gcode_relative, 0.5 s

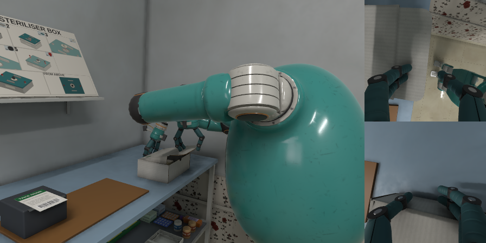R 611 -118 64, 25 28 -93, 33 -92 -19, 50, tips 0 -34 145, 12 33 147, -12 33 147. L 384 -132 148, -6 -22 -97, -97 -21 10, 56, tips 0 34 145, 12 -34 146, -12 -43 147. Base. Camera -129 742 398, 54 -83 -14, -84 -55 5

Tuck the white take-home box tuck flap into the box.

T1 G91 G1 X0.0 Y0.0 Z0.0 A0.0 B0.0 C0.0 S50.2
T2 G91 G1 X0.0 Y-0.6 Z-0.8 A0.0 B0.0 C0.0 S50.0
T2 M100 (middle) 0.0 9.6 -0.1
